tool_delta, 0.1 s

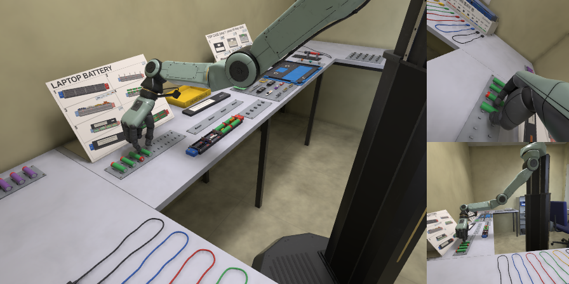R -260 530 828, 0 100 -1, -63 -1 -78, 9, tips 20 36 149, 21 76 150, 8 53 89, -13 49 79. Base. Camera 1334, -1 54 84, 100 2 0

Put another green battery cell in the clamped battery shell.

R500500508500500500501t500500500i499500500m500500499r500501499 B500500500
